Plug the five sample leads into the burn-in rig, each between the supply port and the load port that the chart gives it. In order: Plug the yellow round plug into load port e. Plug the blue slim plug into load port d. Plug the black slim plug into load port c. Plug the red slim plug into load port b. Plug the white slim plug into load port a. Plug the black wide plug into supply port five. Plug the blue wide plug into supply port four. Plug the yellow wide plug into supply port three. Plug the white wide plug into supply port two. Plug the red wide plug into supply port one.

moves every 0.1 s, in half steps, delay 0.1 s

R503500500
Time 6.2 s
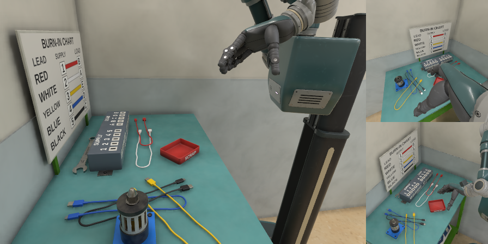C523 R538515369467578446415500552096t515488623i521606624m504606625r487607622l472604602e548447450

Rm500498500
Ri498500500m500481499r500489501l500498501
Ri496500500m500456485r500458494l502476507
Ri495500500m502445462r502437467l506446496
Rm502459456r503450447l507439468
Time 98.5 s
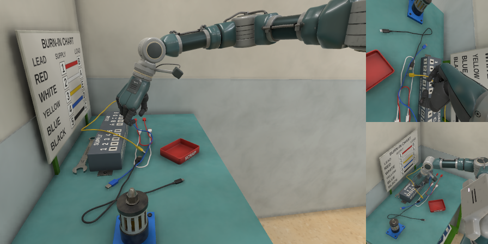C523 R470565406494591541459535416013t517527607i517567608m507544574r490540566l479539560e555494434

R542500434490470478500
R543500437490470478500
R541500438490472478500
R540500440488472477500e476502482
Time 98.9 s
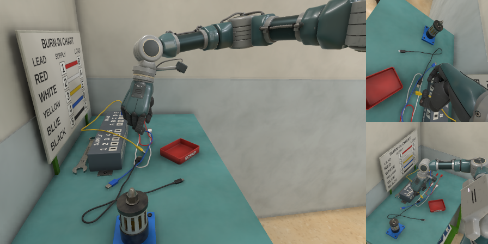C523 R479565392501594534484534407013t517527607i517567608m507544574r490540566l479539560e551495432

R539500441488472477500
R536502444488472477500
R536508447489472475500
R534512450489472475500
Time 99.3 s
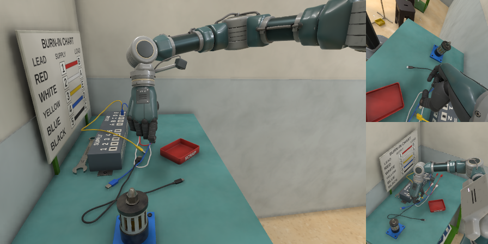C523 R488566379512596526511525404013t517527607i517567608m507544574r490540566l479539560e544497426

R533516452489472475500
R530522455489472475500
R527526458492472475500
R526532462492472475500
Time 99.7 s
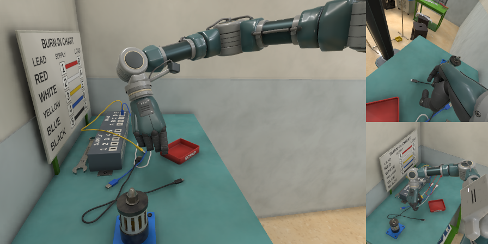C523 R494569370523595523532515406013t517527607i517567608m507544574r490540566l479539560e539500421

R523538467492472475500e460526445
R518544476495474478500
R511548483498478480500
R508550491500486487500
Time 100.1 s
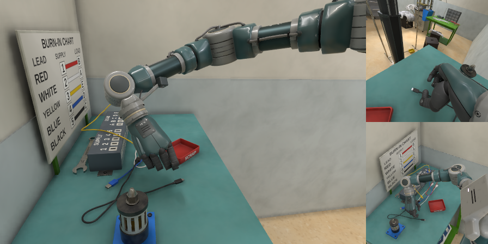C523 R498578363536590525554502416013t517527607i517567608m507544574r490540566l479539560e529508407

R505544497
R503526500500500500500
hold
hold
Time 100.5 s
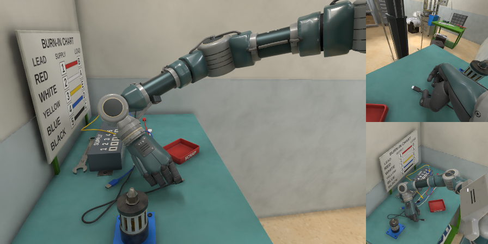C523 R499586363539588526557499418013t517527607i517567608m507544574r490540566l479539560e528512404

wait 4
R501500498
hold
hold
hold
R506500499t500501500i500499500
R507504504500502500500
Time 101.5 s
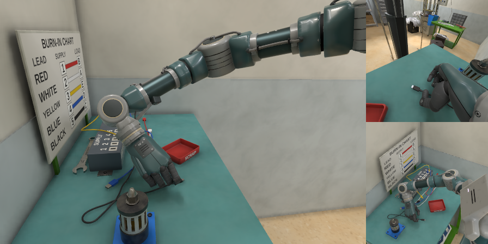C523 R499586363538589526557500418013t517527607i517567608m507544574r490540566l479539560e528512403

R509506505500504500500
R509506505
R509504505500504500500
R509504505
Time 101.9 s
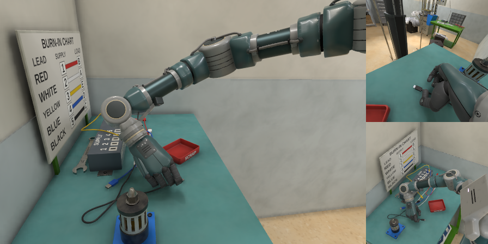C523 R500587364539589525555499416012t517528607i517566608m507544574r490540566l479539560e529513405

R509506505502504501500
R509506505502504501500
R508506506500504500500
R509506505500504500500
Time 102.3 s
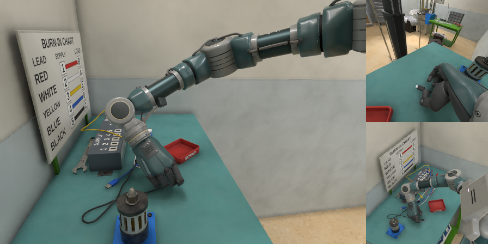C523 R502589366540589524552500415012t517528607i517566608m507544574r490540566l479539560e531513407

R509508505500504500500
R509506505
R506506505499504502500
R507506504
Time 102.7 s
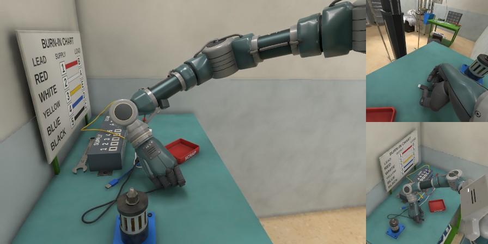C523 R503590367540589523550500413012t517528607i517566608m507544574r490540566l479539560e532514409

R506508502500502500500
R504510501
R503512500
R503510497
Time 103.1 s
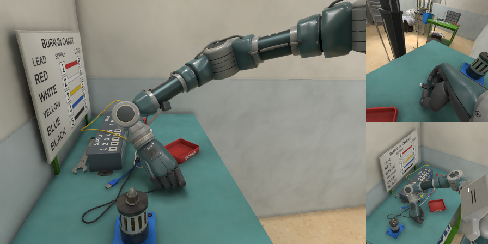C523 R503592368540589522549499413012t517528607i517566608m507544574r490540566l479539560e533514409

R503510497
R503510500
R503510500
R503498500
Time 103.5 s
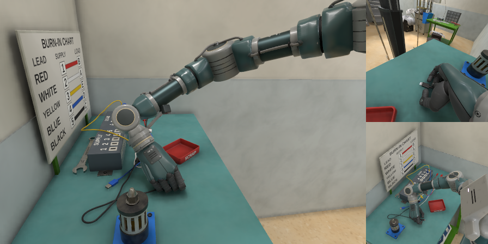C523 R503594367540589522549500413012t518528606i517566608m507544574r490540566l479539560e532516408

hold
hold
hold
hold
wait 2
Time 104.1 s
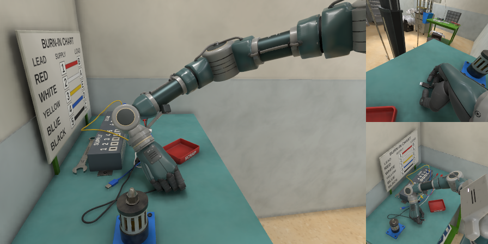C523 R503594367540589523549500413012t518528606i517566608m507544574r490540566l479539560e532516408

R503500500
hold
R504502498
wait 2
Rt500504500i501495500
hold
Ri501495500
Ri500495500
Rt499502501i500495500
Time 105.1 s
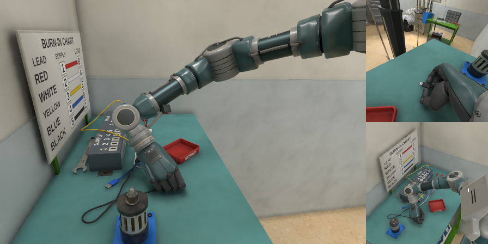C523 R503594368540589523549500413006t518531606i518561608m507544574r490540566l479539560e533516408

Rt499502501i500495500
Rt500503500i501495500
Rt500501499i501498498
Rt500505497i501495496m500500497r500500497l500500498
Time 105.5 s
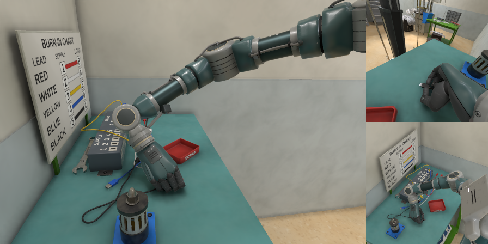C523 R503594367540589522549500413003t518533607i518557609m507544574r490540566l479539560e533516408

R503502500t500509495i501492494l500500497
Ri501491495m500500497r500500497l501500497
R501502498t500510496i502489495m500500497r500500497l501501497
Rm500500497
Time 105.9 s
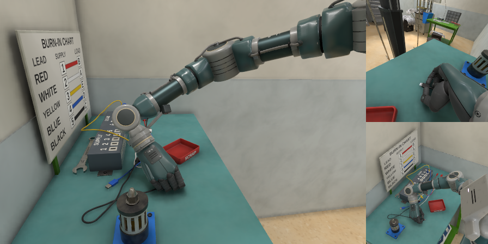C523 R503594368540589522549500413002t518534606i518557608m507544571r490540563l479539557e532516408

Rm500500497r500500497l500500498
Rm500500497r500500497l500500498
R503504500
Rm500500497r499501497l500501498
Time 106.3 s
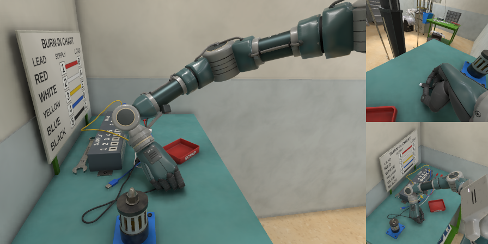C523 R503594367540589522549499413002t518534606i518557608m507544567r491540559l479540554e532516408

hold
Rm500500497l500501498
hold
Rm500501498r500501499l500501499
R501498498
hold
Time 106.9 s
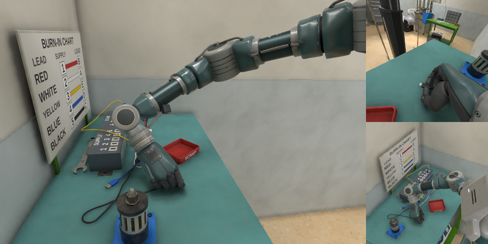C523 R503594367540589522549499413002t518534606i518557608m507545563r490541557l478541551e532516408

Rr500502499
hold
Rt501509495i502491494
Rt500504498i501496498r500499500
Rt500499500i500501500
hold
Rt500498500i500502500
Rt500497500i500502500
Rt500496500i499504500
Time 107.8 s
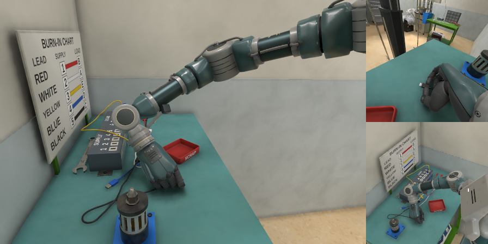C523 R503594367540589522549500413004t518532607i518558609m507545562r490542556l478542551e532516408

Ri499506499m500499505r500500503l500498504
Rt500499500i499504499m500498507r500499503l500499503
Rm500499508r500498507l501498506
Rm499500506r500500504
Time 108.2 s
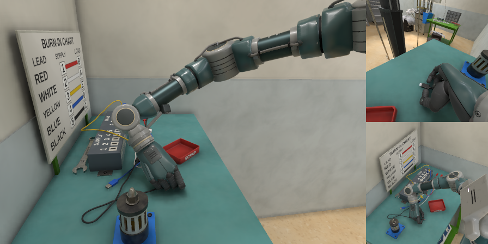C523 R503594367540589522549500413010t518529607i518563608m507544567r490542558l478540554e532516408

R504502498m499500505r500500504l501499504
R504504498m500500502r500500502
R504506498m500500502r500500502l500500502
Rt499500500r500500502
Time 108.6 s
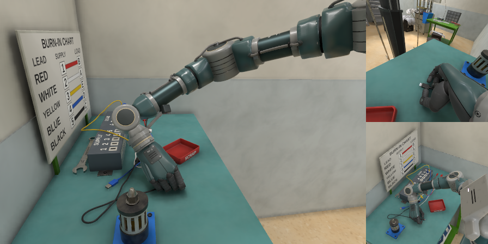C523 R503594367540589522549500413009t518529606i518564608m506543574r490541565l479539559e532516408

R504506498
R504508498r500499501
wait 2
Rt499503499i500497499m500500499r500500499l500500499
Rt500507498i501494497m500500497r500500497l500500497
Rt500510497i502491496l501500497
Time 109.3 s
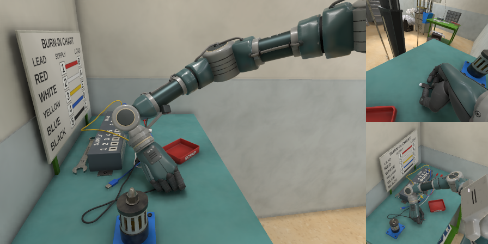C523 R503594367540589522549500413008t518530605i518563607m506543573r490540565l479539559e532516408

Ri501492497m500500497r500500497
Rt500506499m500500497r500500497l501501497
R506504499t500507498i501494498m500500497
Ri501493498m500500497r500500497
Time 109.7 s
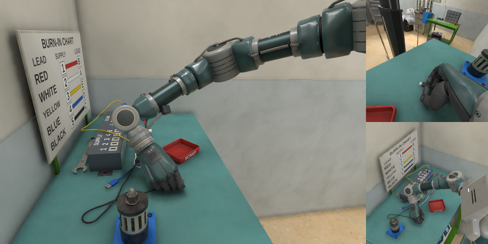C523 R503595367540589522549500413001t519535604i519559605m506543569r490540561l479540555e532516408

Rt499508497m500500497r500500497l500500498
Ri501492497m500500497l500500498
hold
Rt500508497m500501498r499501498l500501498
hold
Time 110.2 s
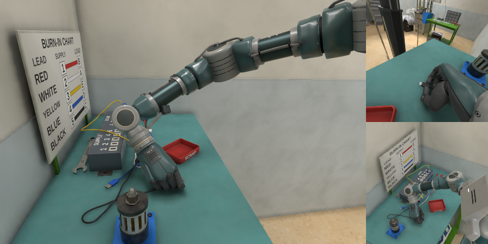C523 R503594367540589522549499413001t519535605i518559606m506543565r490540558l479540552e532516408

hold
R506504499t500505498i501495498
R506502499t500501500i500499500
R507500501t500499500i500501500r500500501l500500501
R509500502t500498500i500502500
R509502502t500497501i500503500
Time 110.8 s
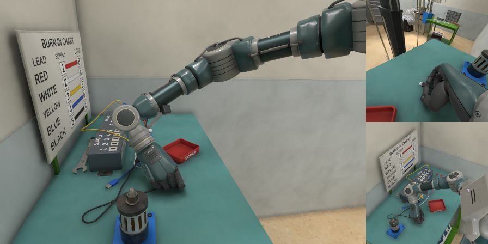C523 R504594368540589522549500413002t519534605i518559606m506544564r490541557l478541552e533516408

R507502501t500498500
R506504499
R504506498t500498500
Rt500498501
Ri499501501
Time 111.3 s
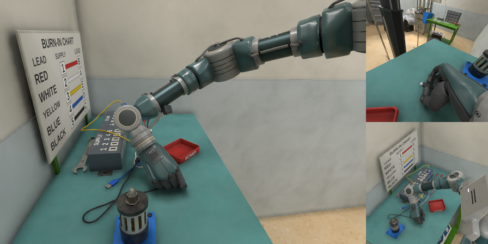C523 R504595368540589522549500413005t519532604i519561605m506544564r490541558l478541552e533516409

hold
Rt500498502
Rt498500503i499501503m500499510r500500509l501498507
Rt499502503i500498503
Rt499503502
R504508501t498504501i500496501
